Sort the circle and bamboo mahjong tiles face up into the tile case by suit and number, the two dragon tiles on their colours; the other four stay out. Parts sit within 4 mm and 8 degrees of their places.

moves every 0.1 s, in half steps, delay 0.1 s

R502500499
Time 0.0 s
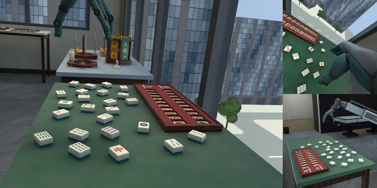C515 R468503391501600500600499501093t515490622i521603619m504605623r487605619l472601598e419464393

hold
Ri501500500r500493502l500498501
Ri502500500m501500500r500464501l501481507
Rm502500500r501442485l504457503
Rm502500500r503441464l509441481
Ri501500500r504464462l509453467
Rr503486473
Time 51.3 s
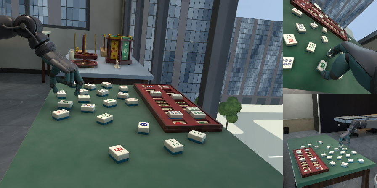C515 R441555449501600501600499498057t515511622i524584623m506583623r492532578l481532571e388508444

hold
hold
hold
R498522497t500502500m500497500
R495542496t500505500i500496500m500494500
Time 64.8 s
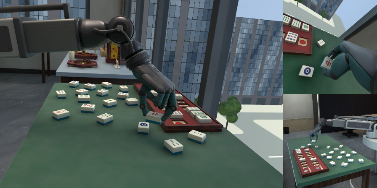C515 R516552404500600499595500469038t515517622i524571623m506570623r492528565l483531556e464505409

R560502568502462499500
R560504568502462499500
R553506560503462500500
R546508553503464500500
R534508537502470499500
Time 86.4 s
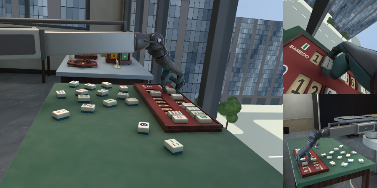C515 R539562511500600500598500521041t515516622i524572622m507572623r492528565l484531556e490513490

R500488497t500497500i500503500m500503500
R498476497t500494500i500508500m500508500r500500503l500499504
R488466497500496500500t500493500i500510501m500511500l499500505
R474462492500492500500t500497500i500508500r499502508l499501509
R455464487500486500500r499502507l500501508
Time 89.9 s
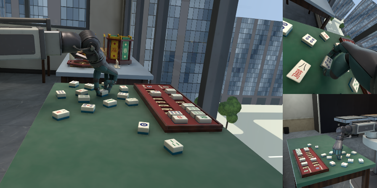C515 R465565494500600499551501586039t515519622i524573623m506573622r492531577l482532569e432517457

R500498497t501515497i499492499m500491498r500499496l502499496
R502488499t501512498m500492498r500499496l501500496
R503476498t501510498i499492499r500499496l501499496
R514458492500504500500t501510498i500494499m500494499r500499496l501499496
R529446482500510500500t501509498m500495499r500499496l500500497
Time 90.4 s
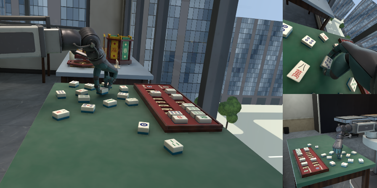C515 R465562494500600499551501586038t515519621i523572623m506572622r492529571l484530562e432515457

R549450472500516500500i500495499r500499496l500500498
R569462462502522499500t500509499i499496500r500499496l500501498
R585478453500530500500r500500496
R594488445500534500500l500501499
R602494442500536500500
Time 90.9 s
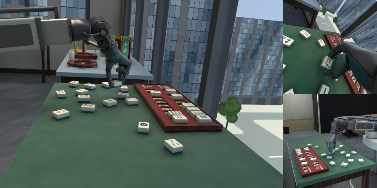C515 R479552486500600500565500576038t515519622i524572623m506572623r492528567l483531558e442506452

R605498443500536500500m500496499r500500497
R603500441500538500500
R602502442499538498500
R602502442500536497500
R602504442500536497500
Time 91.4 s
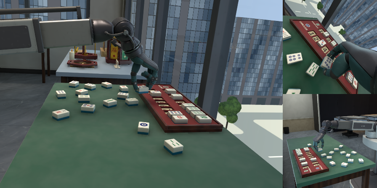C515 R508551470499600500588501548038t515519622i523572623m506572623r492528564l483531557e461505446

R593508447499532498500
R580508456499528498500
R557508466499522498500
R537506479499514498500
R519504488499508498500
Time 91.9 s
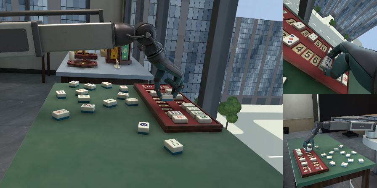C515 R528553458500600501597500525038t515519622i523572623m506572623r492528564l483531557e478506442

hold
hold
hold
R502498499
hold
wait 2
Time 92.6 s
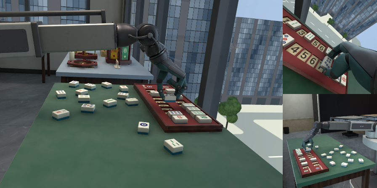C515 R530553457500600500597500523038t515519622i523572623m506572623r492528564l483531557e480506441

hold
R499516498
R499530498
R499532498
R499528498
R500522497
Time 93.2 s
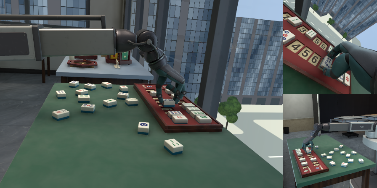C515 R530559457500600500597500523038t515519622i523572623m506572623r492528564l483531557e479510441

R500516497
R500512497
R500508500
hold
hold
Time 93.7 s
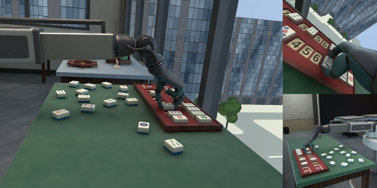C515 R530562457500600500597500523038t515519622i523572623m506572623r492528564l483531557e479514441

hold
Rt501504500i500498500m500498500r500500499
R500500497t501500500i501500500m500501500r500499500
Rt500499500i500501500r499500500
R502500499r500500499
Rt500499500i499501500m500501500r500500499
R502498499t500499500i500501500
R500488497t500495500i500505500m500505500r500500501
R499476498t500493500i500510500m500509500r500500503l499501504
R487466500501496502500m500508500r499502507l499500506
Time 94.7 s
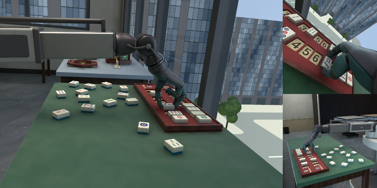C515 R530560457500600500597500523047t515515622i523577623m507577623r492528566l483531557e479513441

R474462502501492502500t500498500m500505500r499501507l500500509
R456466501500486500500r500501505l500500506
R438476505500478500500r500501503l500501504
R419484506500472500500r500501503
R408490508501468502500l500501502
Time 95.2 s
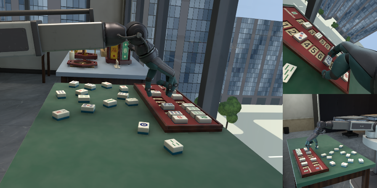C515 R518552458500600500594500535058t515511622i523584623m507584623r492530574l482532566e471506440

R403496509501468502500r500501503l500501502
R402500510501468502500l500500504
R400504508501466502500
R403508509501466502500
R412516507501470502500
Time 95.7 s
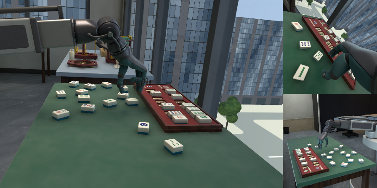C515 R492552461501600500579499561058t515511622i523584623m507584623r492531578l482532570e451506436

R422520507501474502500
R444518505501482502500
R464512502501488502500
R484506499
R496502498
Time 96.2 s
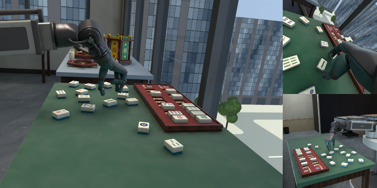C515 R476556463501600501567499574058t515511622i523584623m507584623r492531578l482532571e437510433

hold
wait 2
R503520500500498500500t500502500m500498500
R503538500t500505500i500497500m500495500
R503540500t500509500i500494500m500492500
R502532499t500510500i500491500m500490500
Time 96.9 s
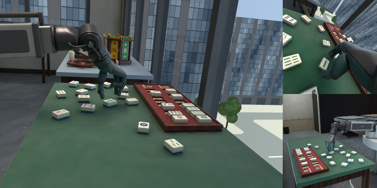C515 R476560463500600501566499575054t515513622i523583623m507582623r492531578l482532571e437513433

R502522499t500508500i500491500m500495500
R502514499i500493500m500495500
Rt500497499i500497499m500497499
Rt501504498i500494499m499494498r500499497l501500497
Rt502513496i499492498m499492497r500499496l502499496
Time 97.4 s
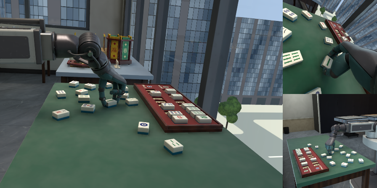C515 R477565463500600501567499575040t515519622i523574623m507574623r492531578l482532571e437517433

Rt502516496i499493499r500499496
R502498499t501516496i499491499m500491498r500499496l502499496
R502488499t501513498i500492500m500492499r500499496l501499496
R503474500t500511498m500493499r500499496l501499496
R510458507500502500500t500510498i500494499m500494499r500499496l501499496
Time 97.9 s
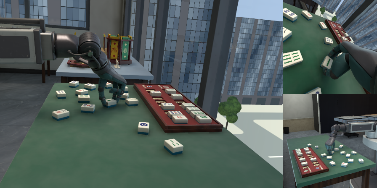C515 R477565463500600501566499575037t515519622i523572623m506572623r492529573l483531564e437516433

R523448517498506501500t500510498m500495499r500499496l501500497
R538450534498512501500t501509498r500499496l501500498
R552462548500516500500i499495499r500499496l500500498
R566478563500520500500r500500496l500501498
R576486570500522500500t501510498
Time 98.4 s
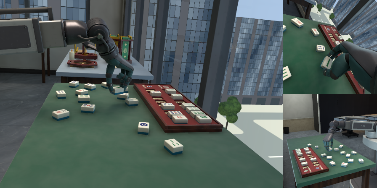C515 R484553470500600500572500569038t515518622i524571623m506571623r492528568l484530559e443507441

R582494574502522499500
R580500575502524499500r500500497
R578500576502524499500
R580500575499524498500i500496500r499501498
R582500574499524498500r499501498
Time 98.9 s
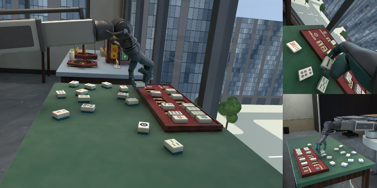C515 R504551490499600500585501553038t515518622i523571623m506571623r492528565l483531557e461505462

R581502576502524499500
R579504573502524499500
R579506573500522497500
R572506568499520498500
R561506557500518500500
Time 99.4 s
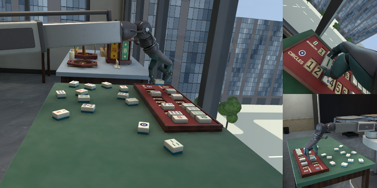C515 R526552510499600500594501533038t515518622i524572623m506571623r492529565l483531557e479505485

R544506542502514499500
R529506525500510497500
R514504509
hold
hold
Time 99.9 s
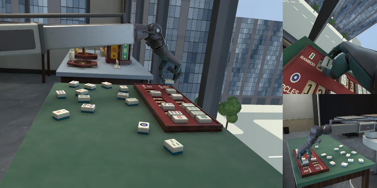C515 R536553520500600500597500523038t515518622i524572623m506571623r492529565l483531557e489506498

hold
R500498500
hold
hold
hold
R500514497
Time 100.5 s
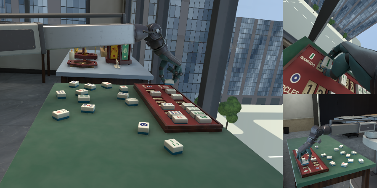C515 R536553520500600500597500523038t515518622i524572623m506571623r492529565l483531557e489506498

R502528499500498500500
R502532499
R502526499
R500520497
R500516497
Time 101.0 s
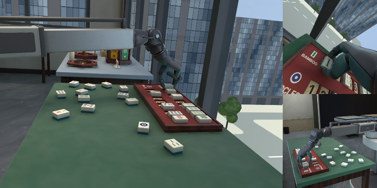C515 R536559521500600500597500524038t515518622i524572623m506571623r492529565l483531557e489511497

R502510499
R500506500
hold
hold
hold
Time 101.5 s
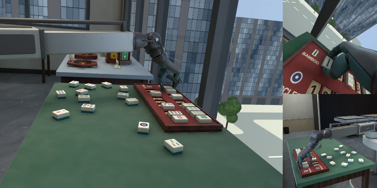C515 R536562521500600500597500524039t515518622i524572623m506572623r492529565l483531557e489514497

Rt500505499i500497499m500497499r500500499l501500500
R502498499t500501500i500501500m500501500r500500499l499500500
Rt500499500r499500500l500500501
Ri500501500m500501500r499500500l500500501
Rt500499500i500501500m500501500r500501500l501500500
R500498497t500499500m500501500r501500500
R500488497t500495500i500505500m500505500l501500501
R498476497t500493500i500510500m500510500r500500505l500499505
